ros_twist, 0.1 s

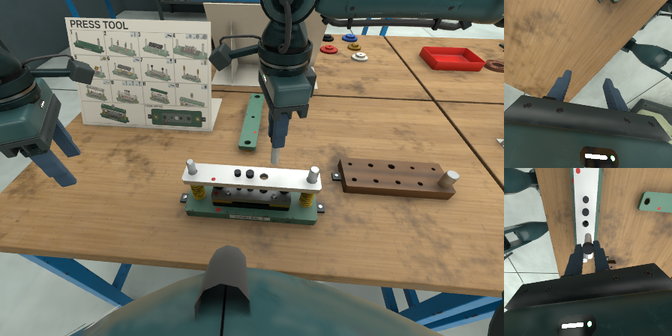R 419 -77 1059, 0 0 -100, 100 8 0, 20. L 398 271 1042, 0 0 -100, -96 -28 0, 60. Base. Head -5 48. Camera 108 -7 1325, 67 -6 -74, -9 -100 0

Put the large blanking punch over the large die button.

right_twist: {linear: {x: -0.006, y: 0.042, z: -0.064}, angular: {x: 0.00, y: 0.00, z: 0.00}}
right_gripper: {position: 0.000}
left_twist: {linear: {x: 0.000, y: 0.000, z: 0.000}, angular: {x: 0.00, y: 0.00, z: 0.00}}
left_gripper: {position: 0.060}
cmd_vel: {linear: {x: 0.000, y: 0.000}, angular: {z: 0.00}}
head: {pan: 0.00, tilt: 0.00}
